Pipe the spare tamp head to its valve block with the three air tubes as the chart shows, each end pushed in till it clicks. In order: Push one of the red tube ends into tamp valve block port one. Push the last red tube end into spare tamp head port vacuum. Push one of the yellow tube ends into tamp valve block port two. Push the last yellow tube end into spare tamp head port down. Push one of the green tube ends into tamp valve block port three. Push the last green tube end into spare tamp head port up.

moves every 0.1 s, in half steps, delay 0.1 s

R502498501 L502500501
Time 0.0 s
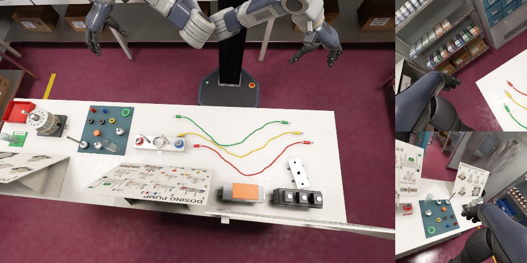C571 R411648383499600492423494437096t515488623i521606624m504606625r487607622l472604602e488639383 L576652353493600494401493511096t515512623i521394624m504394625r487393622l472396602e511652398

Lm500502500
Li498500500m500519499r500511501l500502501
R502500504 L502498504i496500500m500544485r500542494l502524507
Li495500500m502554462r502563467l506554496
Lm502539457r503549448l507560468
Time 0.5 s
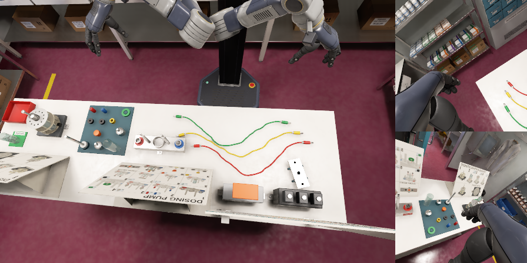C571 R411648383499600492423495437096t515488623i521606624m504606625r487607622l472604602e488639383 L576652353493600494401493511091t515512623i519394624m504418622r487412622l472404606e511652398

Li498500500m502516471l505536455
L502500501l501509466
Lm500501494r500500496l500499485
Lm500500495r500499495
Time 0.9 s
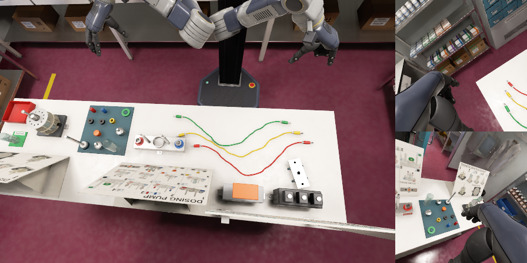C571 R411648383499600492423495437096t515488623i521606624m504606625r487607622l472604602e488639383 L576652353493600494401493511072t515512623i515395624m506457579r490461571l479462565e511652398

Rm500498500 Ll500500497
Ri498500500m500481499r500489501l500498501 Lr500500498
Ri496500500m500456485r500458494l502476507 Lr500500499
Ri495500500m502446462r502437467l506446496
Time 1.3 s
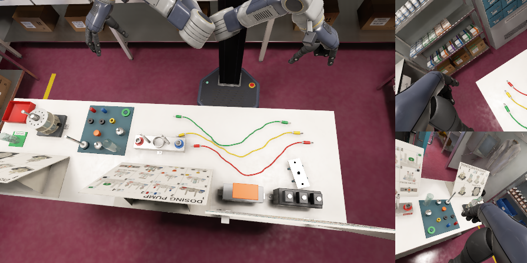C571 R411648383499600492423495437096t515488623i521606624m504600625r487604622l472604603e488639383 L576652353493600494401493511072t515512623i515394624m506457574r490460566l478461560e511652398

Rm502461457r503452448l507440468
Ri498500500m502484471l504464455
Rr501497481l501491466
Rm500499494r500500496l500501488
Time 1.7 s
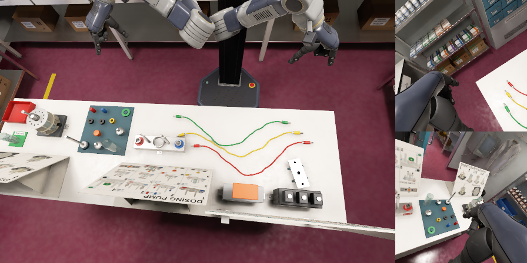C571 R411648383499600492423495437071t515488623i516604624m506544581r490540574l479538576e488639383 L576652353493600494401493511072t515512623i515394624m506457574r490460566l478461559e511652398

Rm500500495r500500495l501500495
Rr500501496l501501497 Le505508491
Rr500500498l501500498 Le513526474
Rr500500499l500500499 Le518530468
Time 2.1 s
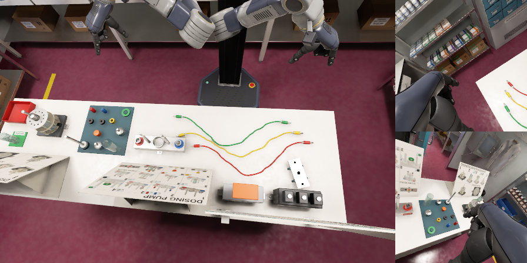C571 R411648383499600492423495437072t515488623i515606624m506543574r490540567l479539561e488639383 L576652353493600494401493511072t515512623i515394624m506457574r490460566l478461559e511652397

R502498501l500500499
hold
hold
hold
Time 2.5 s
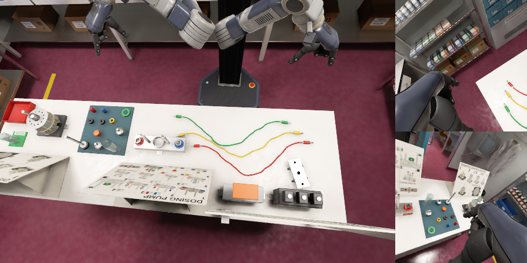C571 R411648383499600492423495437072t515488623i515606624m506543574r490540566l479539560e488639383 L576652353493600494401493511072t515512623i515394624m506457574r490460566l478461559e513656393

hold
hold
Re492510494
Re476526486 Le502506494
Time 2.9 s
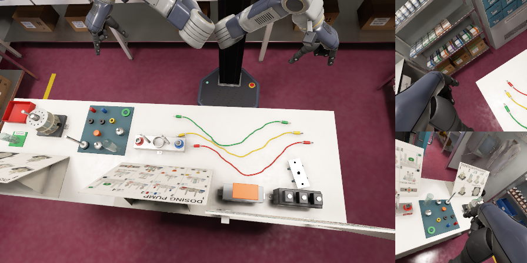C571 R411648383499600492423495437072t515488623i515606624m506543574r490540566l479539560e488639383 L576652353493600494401493511072t515512623i515394624m506457574r490460566l478461559e513656393

Re468536482
hold
hold
hold
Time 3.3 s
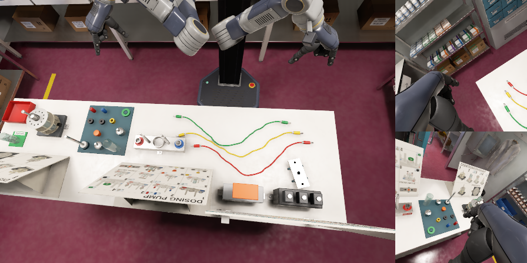C571 R411648383499600492423495437072t515488623i515606624m506543574r490540566l479539560e483644380 L576652353493600494401494511072t515512623i515394624m506457574r490460566l478461559e514657393

hold
B502505501
B508516505
B515530509
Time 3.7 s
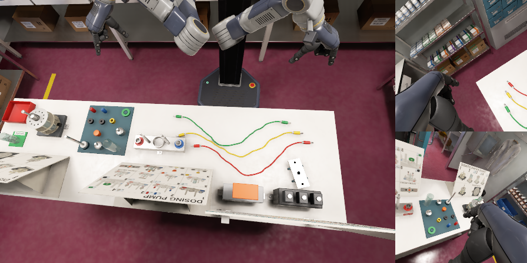C571 R411648383500600492423495437072t515488623i515606624m506543574r490540566l479539560e484644380 L577652353493600494401494510072t515512623i515394624m506457574r490460566l478461559e514657392

B521540512
B522544512
B520541512
B516531509
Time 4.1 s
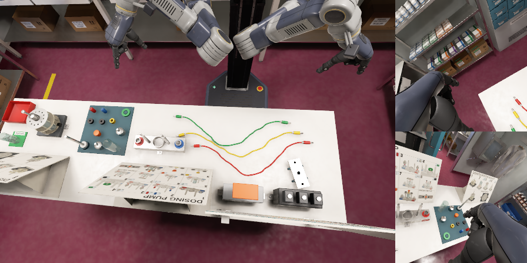C571 R433648366499600493425494434072t515488623i515606624m506543574r490540566l479539560e502645369 L599653342493600494400493507072t515512623i515394624m506457574r490460566l478461559e532656381

B509516505
hold
hold
hold
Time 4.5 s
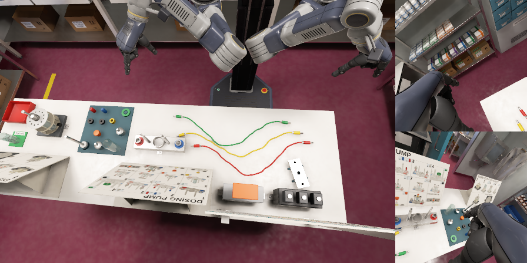C571 R438648362500600492426494433072t515488623i515606624m506543574r490540566l479539560e510644362 L605652340493600494400493506072t515512623i515394624m506457574r490460566l478461559e541656376

hold
hold
hold
hold
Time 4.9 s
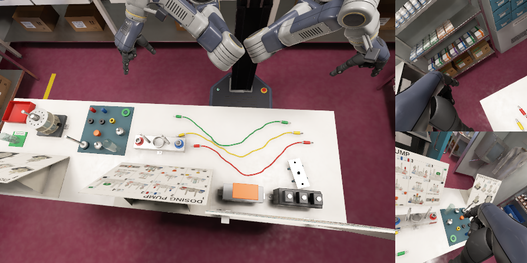C571 R438648361500600492426494433072t515488623i515606624m506543574r490540566l479539560e510644363 L605653340493600494400493506072t515512623i515394624m506457574r490460566l478461559e540657376

hold
hold
Rt500501500i500499500 L502502501500502500500t500499500i500501500
Rt500504501i500496501 L501514496506508499500t500496501i500504501e490498513
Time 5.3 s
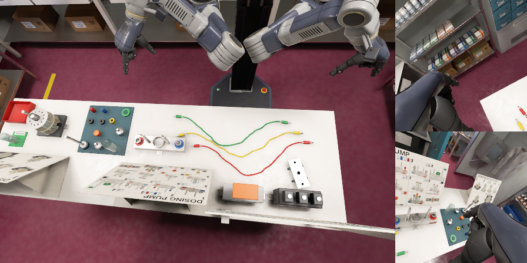C571 R438648362500600492426495433071t515488623i515605624m506543574r490540566l479539560e510644363 L605652340493600494400494506072t515512623i515395624m506457574r490460566l478461559e541657376

Rt500521504i500479504m500500498r500501498l500500498 L497526490511516499500t500479504i500521504m500500498r500499498l501499498e482488526
Rt500507502i500493502m501500500r500501500l500501500 L493536487515526497500t500493502i500507502m500500501r500499500l501500500e477484535
Rt500515502i500485502m500500498r500500499l500500499 L491544483517532495500t500485502i500515502m500500498r500500499l500500499e479500530
Rt500495498i500504498m500500501r500500501l500500501 L489548481516532492500t500505498i500496498m500500501r500500501l500500501e488516516
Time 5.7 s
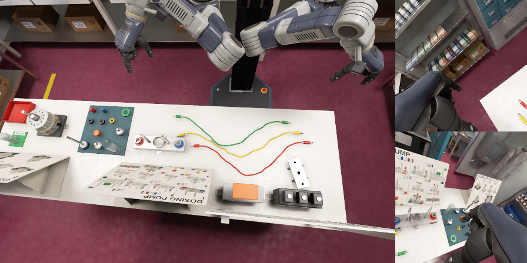C571 R438648362500600492426495433052t515500626i515592627m507543573r490541565l479539559e510644363 L604659337494600504402494521053t515500626i515408627m506457574r490459565l479461559e537654381

Rt500500498i500499498 L490550480516532492500t500500498i500501498l500500501e490524513
Rt500501499i500502499 L490550480517532491500t500499499i500499499r500500501
R504500501t500513500i500488500m500500498r500500499l500500499 L489548481517532491500t500487500i500512500m500500498r500500498l500500499
R509512492505496504500t500501500i500497500m500500501r500500501l501500500e525506504 L489546481516532490500t500499500i500503500m500500501r500501500l500500501
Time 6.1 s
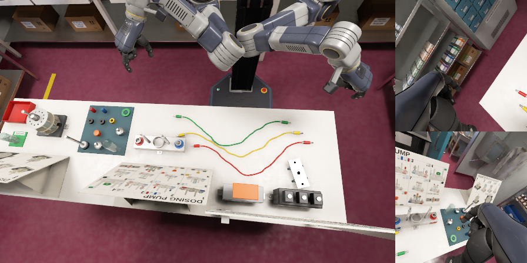C571 R438648362500600492426495433048t515503625i515590626m506543574r490541566l479539559e510644363 L602670333503598518410495543048t515497625i515411626m506457574r490460566l479461559e534659385

R516526482508492506500t500506499i500496499m500500501r500500501e548510510 L488548483514534488500t500494499i500505499m500500501r500500501l500500501
R525538474511488511500t500507499i500497499l500500501e566520516 L489550481514534488500t500493499i500503499e499552507
R532548469513486513500t500509500i500493500e566536516 L489550481513532487500t500491500i500508500e507570501
R534552466514486514500t500503500i500494500e554554512 L491550483511532486500t500491500i500505500e510576503
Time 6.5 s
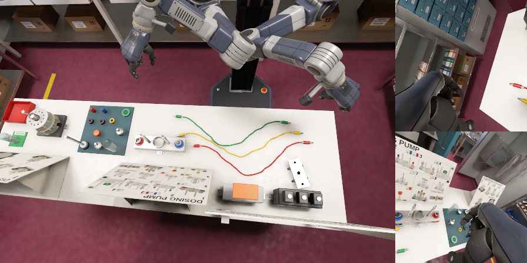C571 R442655357494600499432495427035t515513624i515582625m506543574r490540566l479539560e519646365 L599681329518595527423496564035t515487624i515419625m506457574r490460566l478461560e533668387

R529548469513486513500t501515498i502482498m500500498r500500498l500500498 L490546484510530487500t500497500i500505500e515574504
R516528482508492509500t500501500i500497500m500501500r499500500l501500500 L492528491506518492500t500498500i500504500e519558495
Rt499502500i499500500m500500501 Lt500498500e521540486
R502500501499498502500t499499501i498500501m500500501r500500501l500500501 L500500503500502500500t500499500e521530483
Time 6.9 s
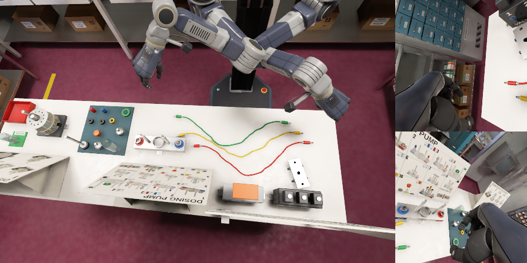C571 R446663352486599506438496422022t516521624i516571625m506544574r490540566l479539559e529657367 L598689325530591529435497576026t515482625i515425625m506457574r490460566l478461560e536683388

R513518490503494505500t500504500 L497518498504512495500t500495500i500505500e514534498
R524538476510488510500t500505500i500496500 L491536488509524489500e514546511
R519530479508490509500t501510498i502491498m500500499r500500499l500500499 L493530489506518489500t500495500i500504500e522548505
R509510492t500502500i500499500m499500500r500499500l501500500 Lt500488497i501512497m500500499r500500499l500500499e526536493
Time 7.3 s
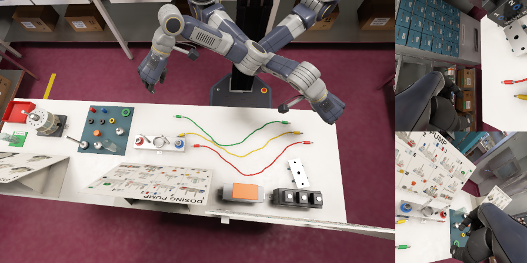C571 R449668349481598509443496418017t515524624i515569625m506544574r490540566l479539560e532663369 L597693324538588529444497583019t515477625i516430625m506457574r490460566l478461560e540692387

Rt500506499i500493499m500500499r500500499l500500499 L500500503500502500500t499498500i499502500m500499500r499500500e525526484
R509514495502496504500t499500501i499500501m500500501r500500501l500500501 L496514499502510497500t500496499i500503499m500500499e521532499
R523538477507490511500t501511497i502488497m500500499r500500499l500500499 L492536491506522489500t500504501i499496501m500500501l501500500e523548516
R532550466512486514500t500499501i500502501m500501500l501500500 L490548484506530482500t501494499i501506499m500500499r500500499e537564521
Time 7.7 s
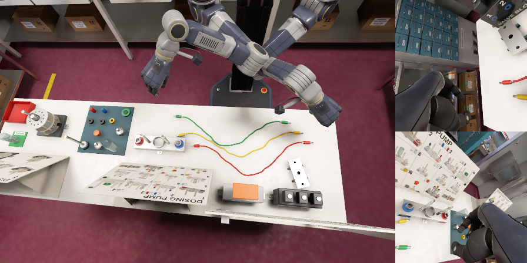C571 R451671347477597510445496417009t515529624i515564625m506543574r490540566l478539560e534666370 L596696323543586528449497586011t515471624i516435624m506456574r490460566l478461559e545700387

R532552466512484517500i499504501m500500501r500501500 L490552484506534482500t502481494i503519494m500500497r501500497l501499498e550572521
R532552466509484517500r500500501l500500501 L488552486506534482500t500501501i500498501m500500501r501500500l500500501e550566524
R530554468509484517500 L487550487505532481500i498492502m500500502r500500501l500500501e548558530
R530552468509484517500t500499500 L487550487502532481500i498489503
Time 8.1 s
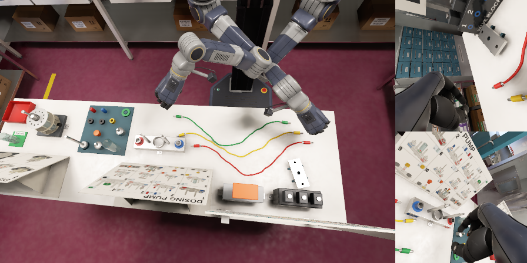C571 R457683339464592515456497410011t515529625i515565626m506544575r490540566l479539560e540681377 L594708319561577519472498596002t516465623i517441624m506457573r490460565l479461559e554714392

R530552468508484516500 L488550486501532483500
R532554466508484516500 L487550487499532482500
R532554466508484516500 L489546489498530483500
R532554469508484519500e502552542 L492538491498524486500
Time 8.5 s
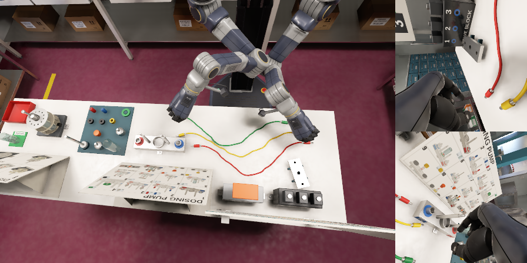C571 R464695331450585516467498405011t515528625i515565626m506543575r490540566l478539560e542695386 L592719315575566503496499600012t515472625i515435625m506456575r490460566l479461560e563724401

R532554469505484519500e500550546 L494528495499518489500
R530554468505484519500 L497516498499512494500
R530554468506484518500 L498504499
R530554468504482518500 L499500502
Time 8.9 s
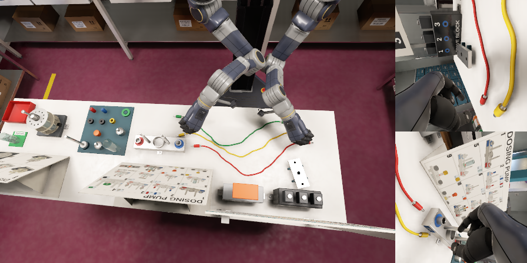C571 R470707324436576513479499402011t515528625i515565626m506543575r490540566l478539560e541707396 L591724313579561494508500600012t515472625i515435625m506456575r490460566l479461560e569729406

R530554468504482518500
R529552469504484518500
R527548473502486517500
R523540477502488514500
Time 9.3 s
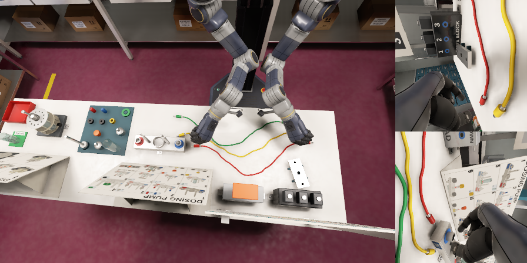C571 R476719316425566506492500400011t515528625i515565626m506543575r490540566l478539560e537716404 L591724313579562494508500600012t515472625i515435625m506456575r490460566l479461560e569729406

R518530484501490511500
R509516492499494507500
R504506498
R502500501e506496499
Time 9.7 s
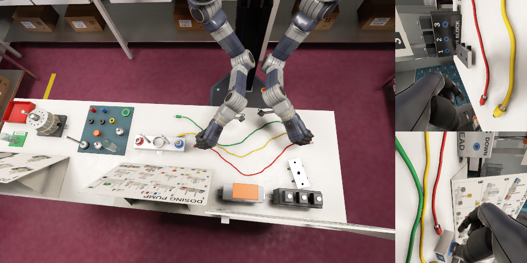C571 R479724313420560502497500400011t515528625i515565626m506543575r490540566l478539560e534720408 L591724313579562494508500600012t515472625i515435625m506456575r490460566l479461560e569729406

hold
hold
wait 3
R499496504 L500498503
hold
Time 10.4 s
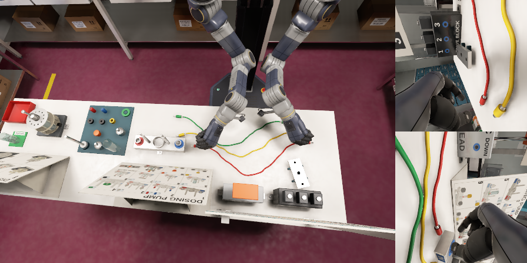C571 R479724313420560502498500400011t515528625i515565626m506543575r490540566l478539560e534720408 L591724313579562494508500600012t515472625i515435625m506456575r490460566l479461560e569729406

hold
R503514502500496500500 L508512496
R508528503 L516528492
R509536505500496500500 L518536494
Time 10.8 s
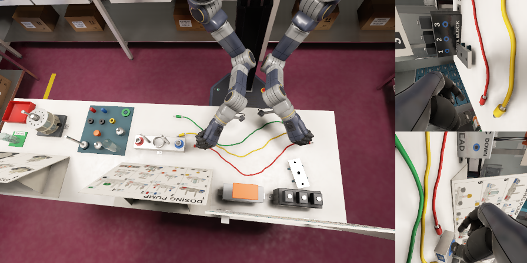C571 R480725313420561501499500400011t515528625i515565626m506543575r490540566l478539560e534720409 L592725312579562494508500600012t515472625i515435625m506456575r490460566l479461560e570729406

R509536505500494500500 L515536494498498499500
R505534504 L511534496
R503530502 L506530499500500500500
R502524501 L502524501
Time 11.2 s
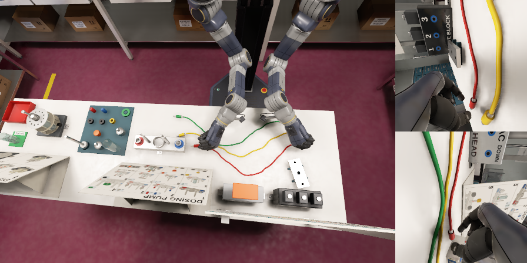C571 R481733313420560499502500400011t515528625i515565626m506543575r490540566l478539560e531724413 L595733311579561495507500600012t515472625i515435625m506456575r490460566l479461560e573731408

R500516503 L499516502
R499508502 L499508502
hold
hold
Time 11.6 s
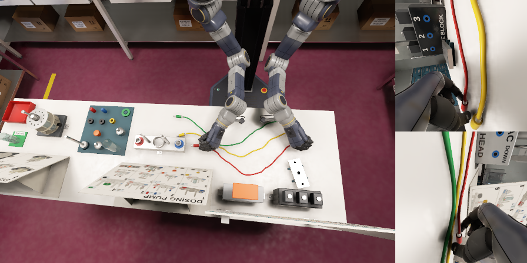C571 R482737313420560499502500400011t514528625i515565626m506543575r490540566l478539560e529725414 L595737311579561495507500600012t515472625i515435625m506456575r490460566l479461560e575732409

Rt501505500i501495500 Lt500494499i500503500
Rt501506500 Lt500493500i500504500
Rt501506500i501494500 Li500504500
Rt501505500i501493500 Lt500496500i500505500
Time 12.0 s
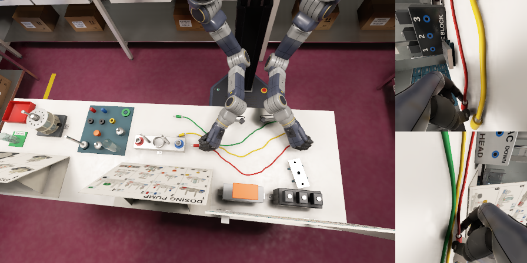C571 R482737313420560498502500400006t515532625i515563626m506543575r490540566l478539560e529725414 L595737311579561494507500600006t515467624i515437625m506456575r490460566l479461560e575732409

R499502504t500505500i501492500 L500500503t501495500i501505500
Rt500505500i501491499 Lt501495500i501506500
Rt500505500i501491499 Lt501497499i501504499m500500499
Ri501494499 Lt501493497i502509497m500500497r500500498l500500498
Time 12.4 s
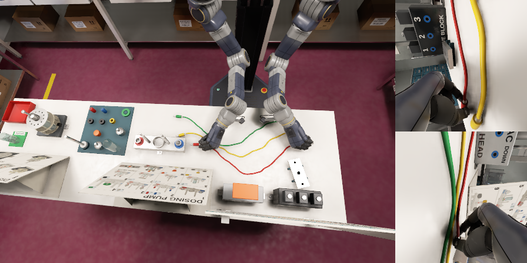C571 R482737313420560498502500400000t515537625i516558627m506543575r490540566l478539560e529725414 L595737311579561494507500600002t515464625i515439626m506456574r490460566l479461560e575732409

Rt501506498i502490497m500500499r500500499l500500499 Lt501489495i502513495r500500497l501500497
Rt501512496i503484495m500500497r500500497l501500497 Lt501489496m500500497r500500497
Rt501515495i503481494 Lt501488496m500500497r500500497l501499497
Rm500500497r500500497l501501497 Lm500500497r500500497
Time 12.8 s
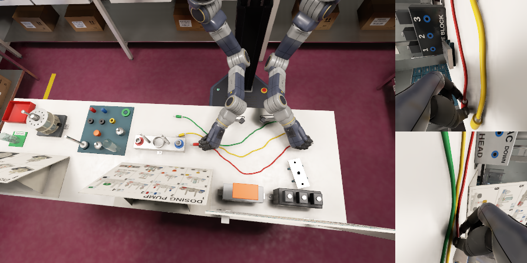C571 R482737313420560498502500400000t515538625i516556627m506543573r490540564l479539558e529725414 L595737311579561494507500600001t515464624i516440625m506456571r490460563l479461557e575732409

Rm500500497r500500497 Lm500500497r500500497l500500498
Rm500500497r500500497l500500498 Li502512496m500500497r500500497l500500498
Rm500500497r500500497l500500498
R499500502500500500500 Lm500500497r500499498l500499498
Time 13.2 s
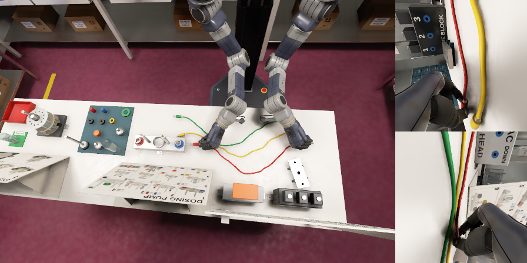C571 R482737313420560498502500400000t515537625i516555626m506544568r490540560l479540555e529725414 L595737311579561494507500600001t515464624i516440625m506456567r490460559l479460554e575732409

Rm500500497r500501497l500501498
Lm500500497r500499498l500499498
Rm500500497l500501498
Rr499501498l500501498
Lm500499499r499498499
Rm500501498r500501499
hold
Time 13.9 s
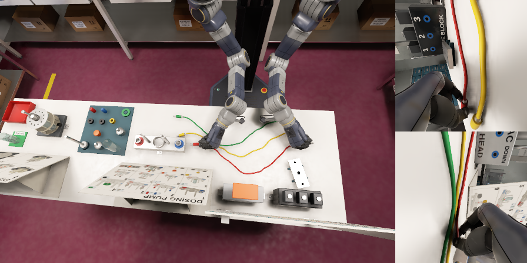C571 R482737313420560498502500400000t515537625i516555626m506544564r490541556l478542551e529725414 L595737311579561494507500600002t515464624i516440625m507455563r490457556l478459551e575732409

Rm500501499r500501500
Rt501513495i502487495m500500501l500500501
Rt501503498i501497498m500499506r500498502l500500503
Rt500493499i499508499m500501508r500499506l501498506
Rt500491500i499510499m500499509r500499505l501498506
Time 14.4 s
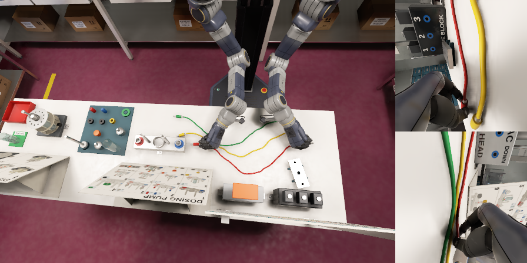C571 R482737313420560498502500400000t515537624i516556626m506544567r490541558l478541553e529725414 L595737311579561494507500600002t515464624i516440625m507455563r490457556l478459551e575732409

Rt500490500i499511499
R502498501t500493500i499509500m500499503r500500502l500499503
Rt500495500i499504500r500500502l500500502
Rt500498500i500499500r500500502l500500501
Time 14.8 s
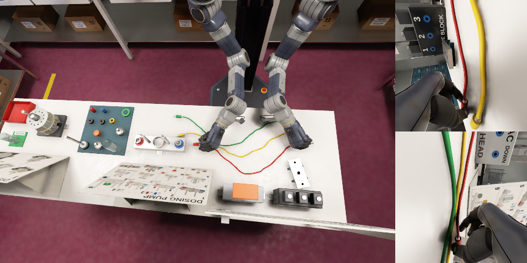C571 R482737313420560498502500400014t515526624i515568625m506543574r490540563l479539559e529725414 L595737311579561494507500600002t515464624i516440625m507455563r490457556l478459551e575732409

R502484501t500501500r500500502
R504460501t500502500r500500502
R508448503501500498500t500502500
R508450503
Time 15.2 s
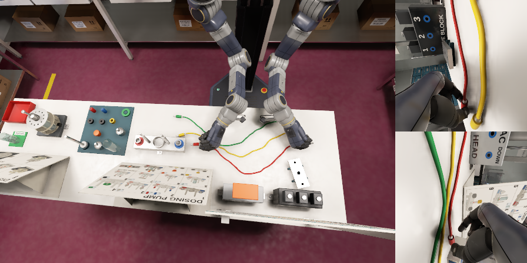C571 R482731313420560498502500400013t515527624i515566625m506543574r490540565l478539559e531724413 L595737311579561494507500600002t515464624i516440625m507455563r490457556l478459551e575732409

R504464501
R502484501
hold
hold
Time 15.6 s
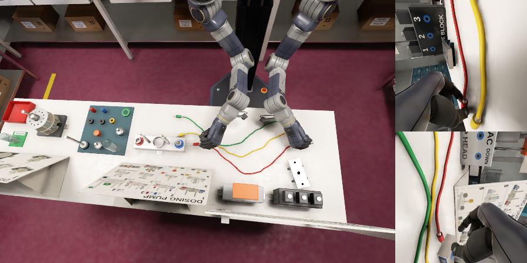C571 R483725313421561499502501400012t515527624i515566625m506543574r490540566l478539559e533722410 L595737311579561494507500600002t515464624i516440625m507455563r490457556l478459551e575732409

hold
R499500502
R490512503
R482524504500502500500
R479530501
R482530501
